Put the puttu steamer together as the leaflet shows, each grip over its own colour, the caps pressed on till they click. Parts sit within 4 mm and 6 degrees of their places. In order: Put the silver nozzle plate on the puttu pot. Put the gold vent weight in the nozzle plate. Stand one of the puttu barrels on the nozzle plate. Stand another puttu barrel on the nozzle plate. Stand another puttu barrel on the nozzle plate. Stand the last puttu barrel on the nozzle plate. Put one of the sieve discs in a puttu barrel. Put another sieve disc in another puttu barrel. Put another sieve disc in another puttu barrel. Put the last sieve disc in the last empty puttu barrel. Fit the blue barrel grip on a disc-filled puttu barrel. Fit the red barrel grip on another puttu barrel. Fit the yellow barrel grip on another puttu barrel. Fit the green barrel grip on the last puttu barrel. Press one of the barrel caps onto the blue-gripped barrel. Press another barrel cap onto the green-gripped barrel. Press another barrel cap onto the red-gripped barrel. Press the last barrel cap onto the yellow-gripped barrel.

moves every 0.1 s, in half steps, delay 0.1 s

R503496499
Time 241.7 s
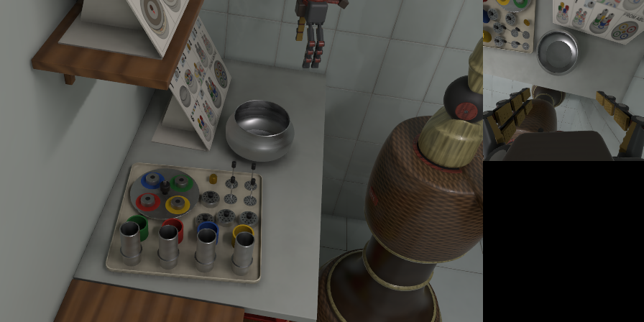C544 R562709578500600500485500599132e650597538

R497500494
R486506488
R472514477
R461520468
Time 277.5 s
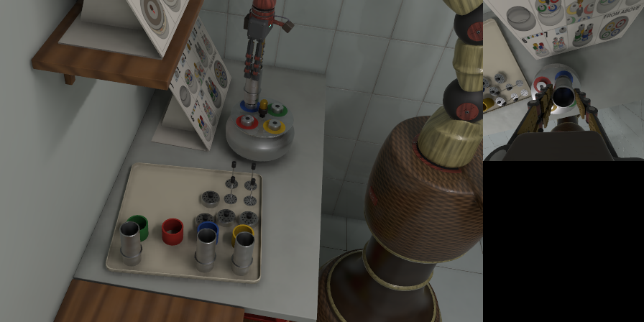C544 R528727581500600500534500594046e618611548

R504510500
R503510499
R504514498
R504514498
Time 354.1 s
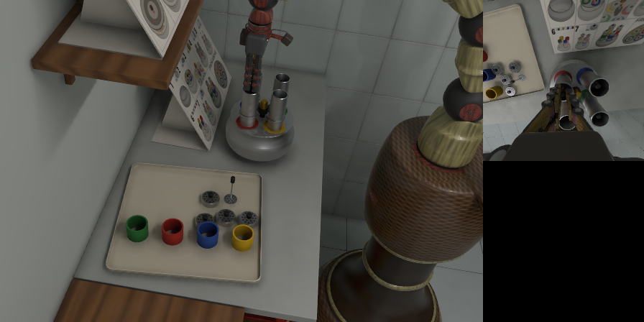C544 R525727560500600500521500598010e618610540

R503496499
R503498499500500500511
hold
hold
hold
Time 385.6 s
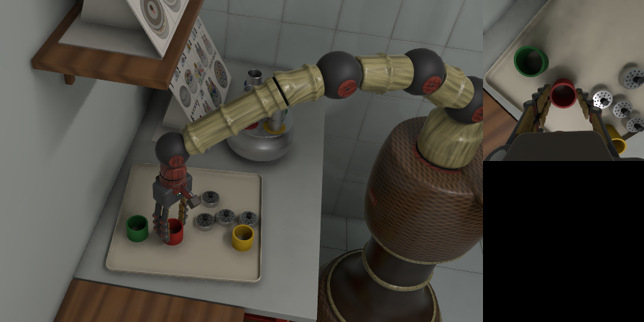C544 R477782468499600500567501574056e571670498

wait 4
R501496505
R503496506
hold
R502496504
hold
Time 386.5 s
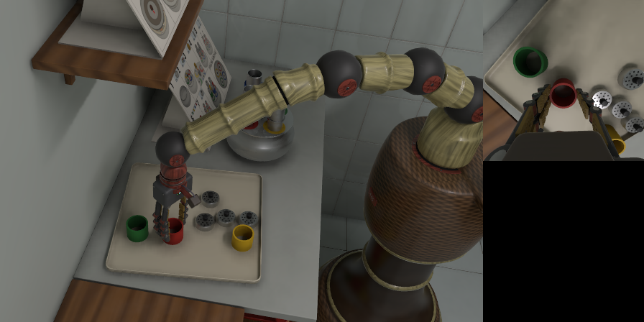C544 R477782468499600500567501574056e571670498

hold
R503484502
R504472505
R511460518
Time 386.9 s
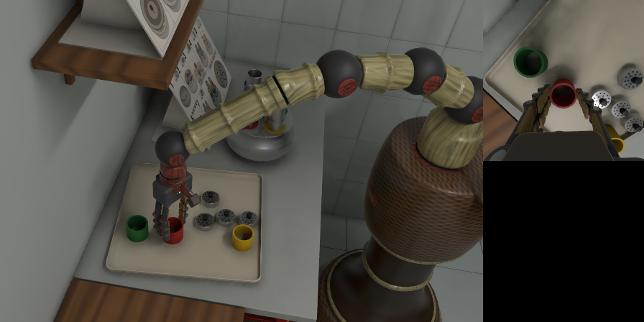C544 R477781468499600500567500574056e571670498

R521458532
R526450547
R533444560501500498500
R536436571501498498500
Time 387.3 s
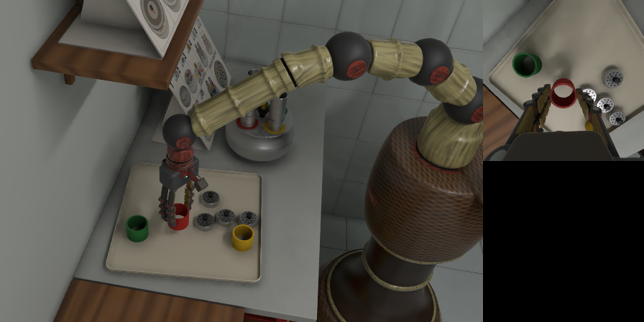C544 R480773474499600500567501574056e574660502

R541430574
R543428578501498498500
R543428578501498498500
R540428578501496498500
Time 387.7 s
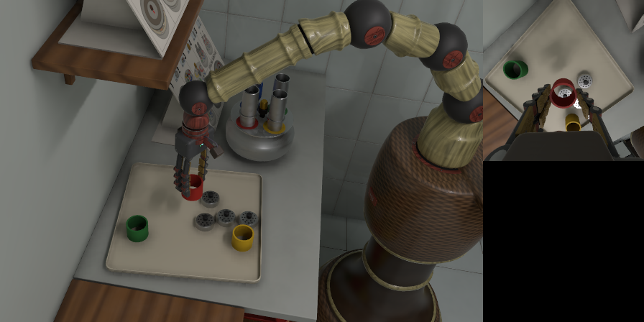C544 R489758491499600500566501575056e582643510

R540428578
R541428577501498498500
R541428577501498498500
R541428577
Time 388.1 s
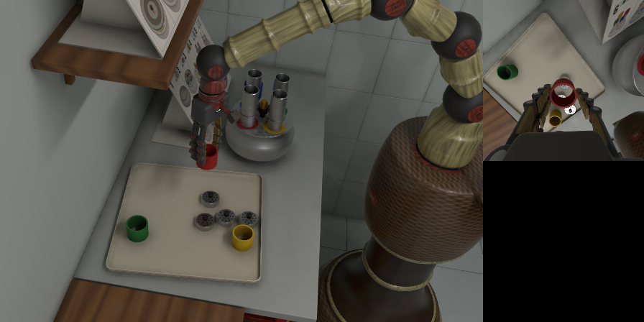C544 R497743507499600500564501576056e592630519

R542430579501498498500
R542432579501498498500
R542432579501496498500
R543436582
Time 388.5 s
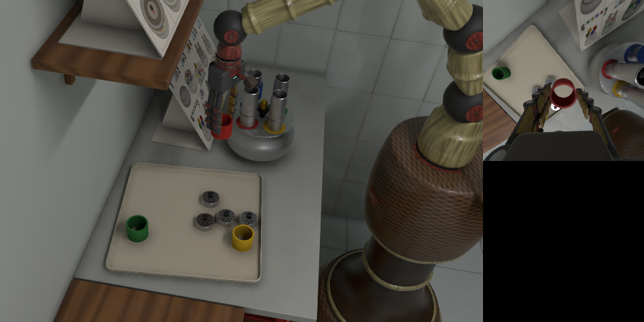C544 R506729523499600500563501577056e603619526

R545440586501498498500
R546450589501498498500
R548458590
R547472587500498500500
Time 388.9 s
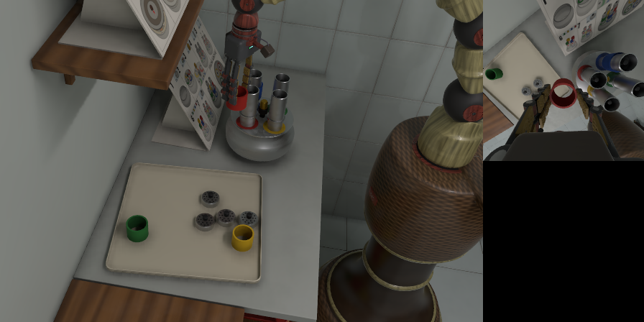C544 R515718541499600500562501579056e614612533

R544486580
R536496566
R528502553
R520506534
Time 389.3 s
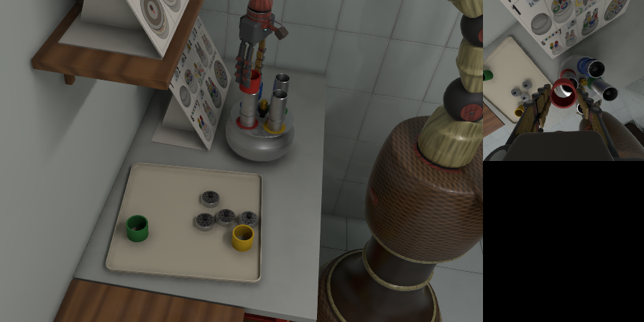C544 R523716557499600499561501579056e621608538

R513510517
R506506506
R503502499
R503498499
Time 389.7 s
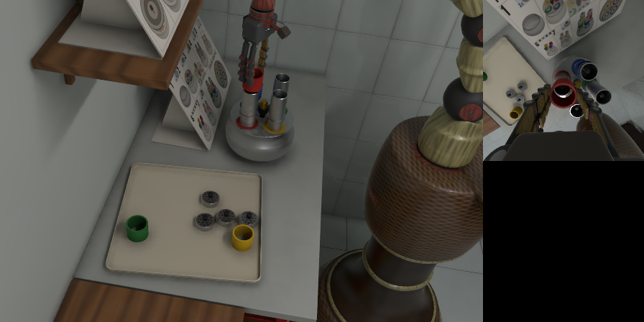C544 R525718561499600500561500579056e622608540

hold
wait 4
R502496497
R501496494
hold
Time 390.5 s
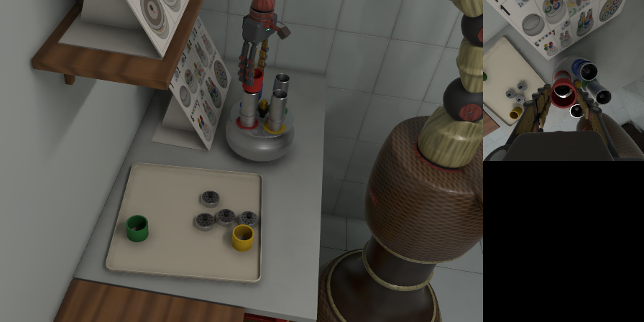C544 R525718561499600500561500579056e622608540

R503498499
hold
hold
R503496499
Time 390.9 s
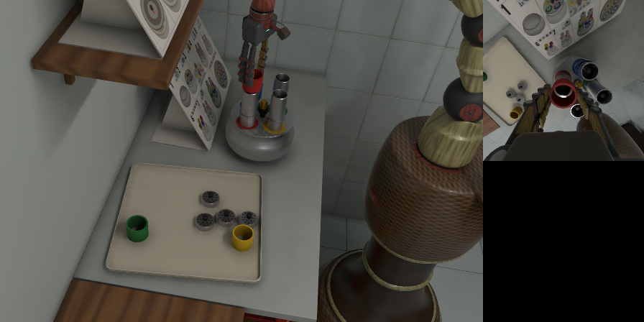C544 R525718560499600500561500579056e622608540

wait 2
R502500497
R503506495
R503512495
R504512498501500503500
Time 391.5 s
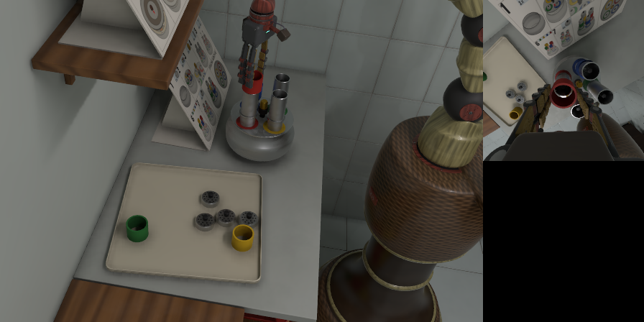C544 R525720560499600500561500579056e621609540

R503518499
R503524499
R503536499
R503544499
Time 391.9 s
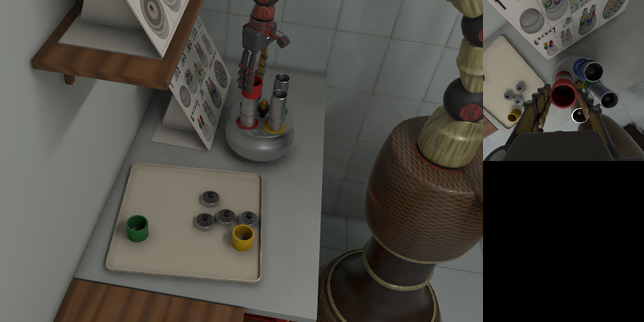C544 R525725560498600500561501579056e620609540

R503550499
R503550499
R503542499
R503534499
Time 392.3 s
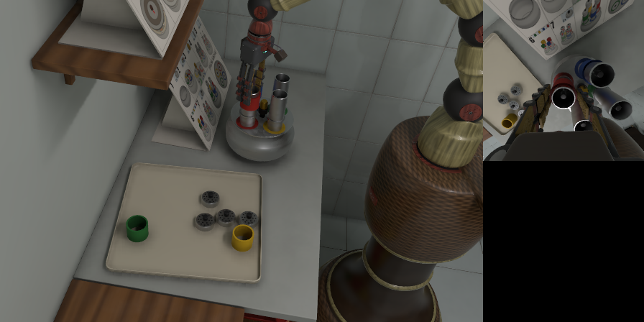C544 R525736560498600500561501579056e616613541

R503522499
R503514499
hold
hold
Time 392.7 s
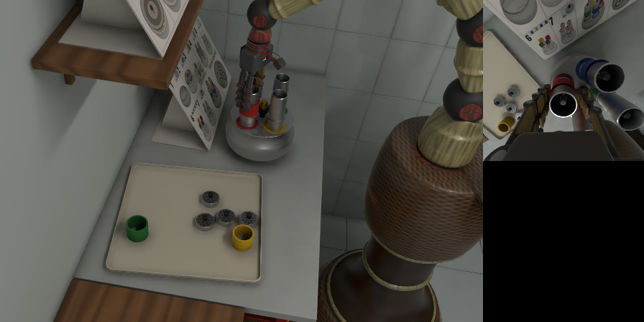C544 R525741560498600500561501579056e614615541

hold
R503498499500500500511
hold
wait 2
R503496499
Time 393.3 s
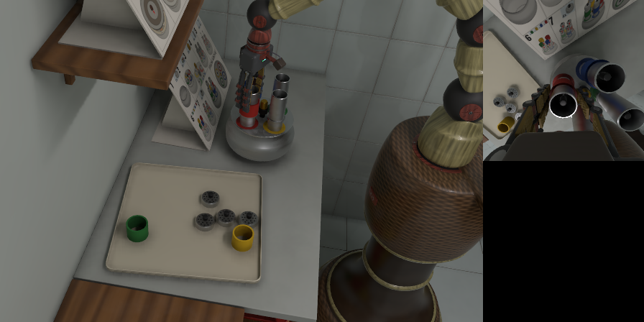C544 R525741560498600500561501579057e614615541

hold
hold
hold
R503482499
R503466499
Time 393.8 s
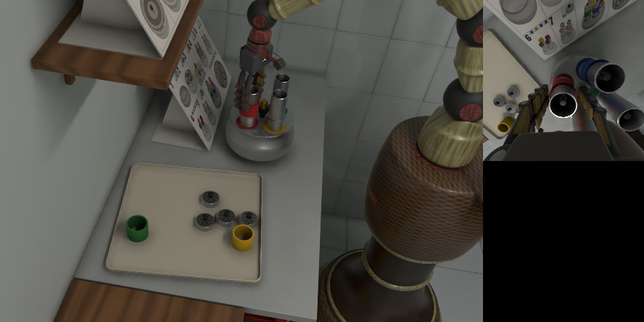C544 R525741560498600500561501579067e614615541

R503446499
R505434496
R503428486
R507434476
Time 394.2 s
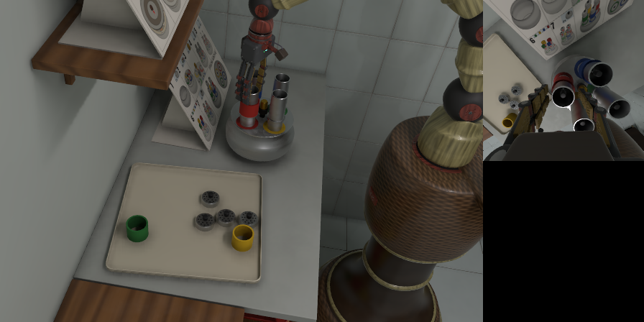C544 R525733560498600500561501579067e618611540

R508450461501498498500
R513472445
R514496427500498500500
R515514414500496500503
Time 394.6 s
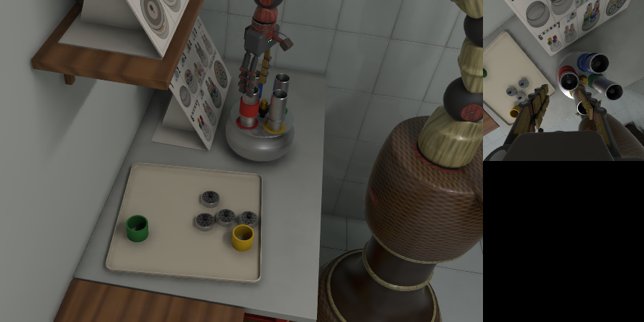C544 R527722552498600501560500580067e623608537

R511532405498494499500
R505542402498494499505
R502550404498494499500
R500554408498494499500
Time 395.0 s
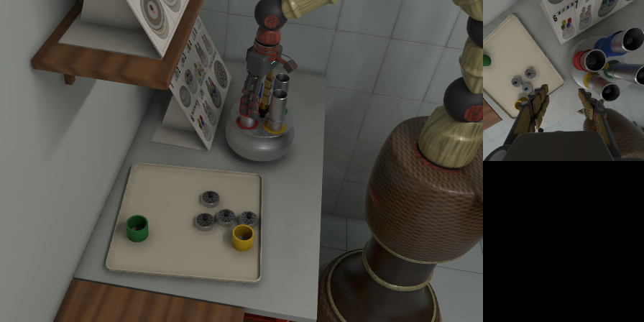C544 R528726535499600501558500581067e623608530

R496558410
R496558410499494502500
R496558410499494502500
R496558410497494501500
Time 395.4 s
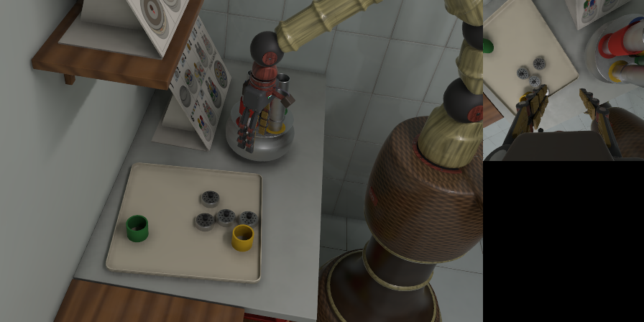C544 R527740513499600501554499584072e616613523

R495558412497494501500
R493558411497494501500
R495558412497494501500
R495558412497494501500
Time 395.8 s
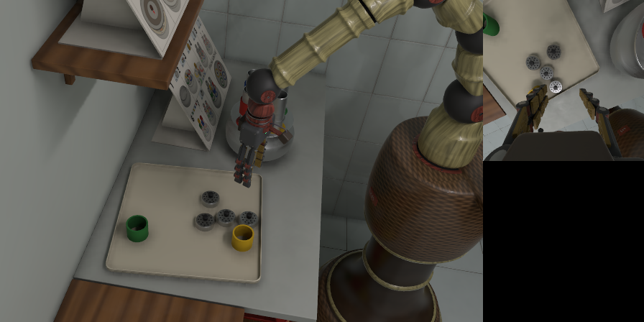C544 R526753493500600501551499586072e608620513

R495556416
R494552421499496502500
R495544435
R499534449497498501500
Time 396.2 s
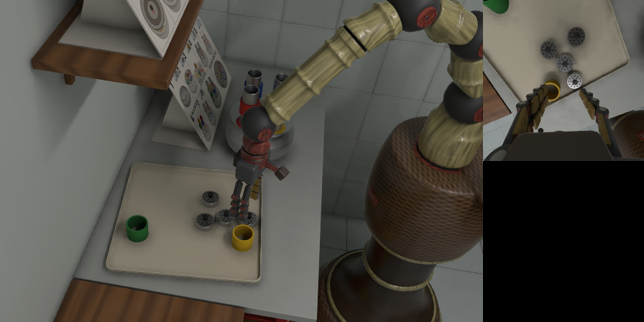C544 R525766474500600501548499588072e601629503

R498524467
R498516483
R501506494
R503500499
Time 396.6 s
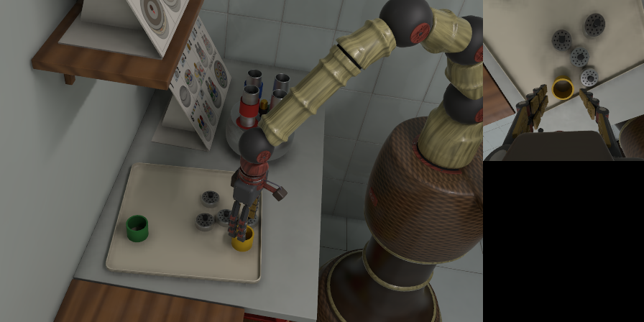C544 R524772466500600500547500588072e598634498

hold
hold
R501496503
hold
hold
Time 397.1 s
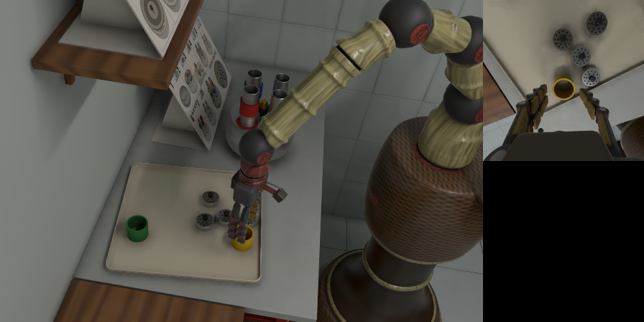C544 R524773465499600500547500588072e598634498

hold
R501496505
hold
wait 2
R502506504500500500497
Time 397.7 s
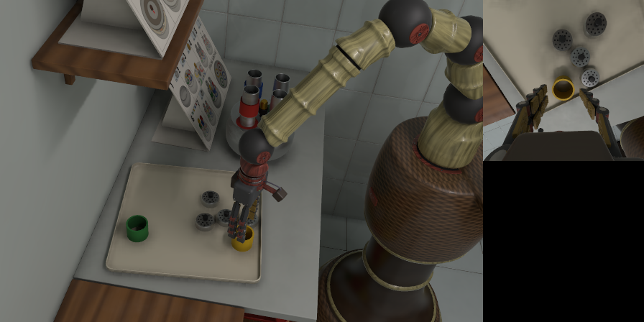C544 R524773466499600500547500588072e598634498

R502516504
R502526504
R501530503499500502491
R502528504
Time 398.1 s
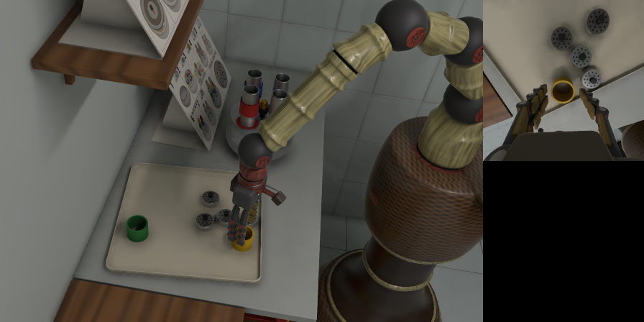C544 R524777466500600500547500588069e597636498

R502518504
R502508501
hold
hold
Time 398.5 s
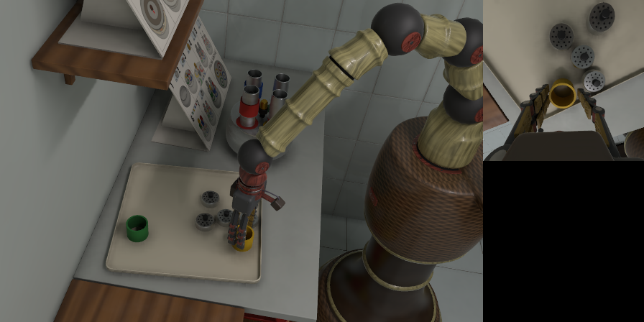C544 R524781466499600500547501588063e595638497

R502496504500500500460
R502496504500500500460
R501496503500500500460
hold
R502496501500500500460
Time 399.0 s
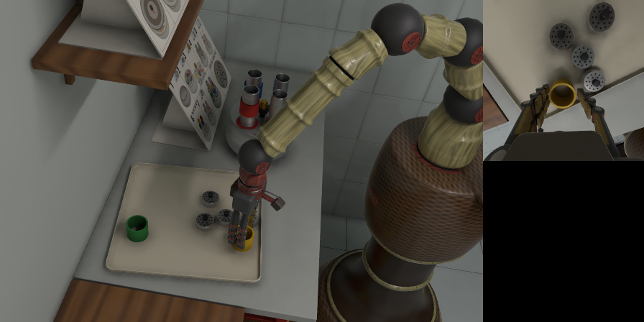C544 R524781466499600500547501588062e595638497

R503496502500500500490
R503496502500500500490
R501496503500500500490
hold
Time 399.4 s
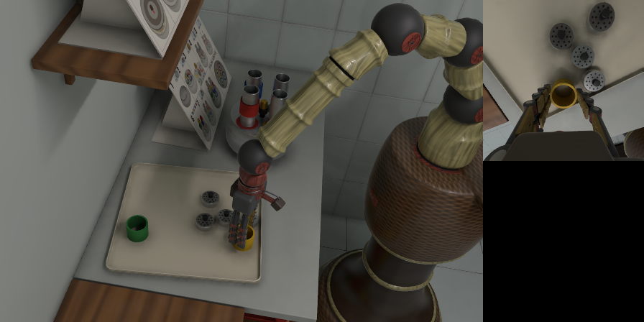C544 R524781466499600500547500588056e595638497

hold
hold
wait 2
R503484502
R503468506
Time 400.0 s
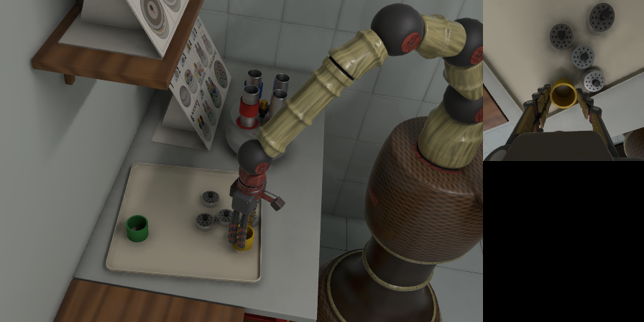C544 R524781466499600500547500588055e595638497

R507454520
R510448538
R512438555
R515430566
